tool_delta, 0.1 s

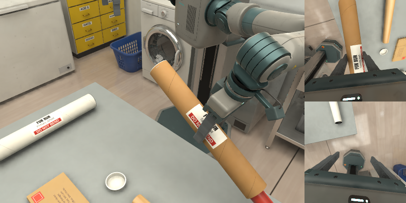R -162 315 984, 0 100 0, -45 0 89, 128. L 146 461 452, -20 95 23, -75 0 -66, 59. Camera 636, 0 63 78, 100 0 0

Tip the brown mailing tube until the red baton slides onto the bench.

R500500500500500500500 L455499520500503500490
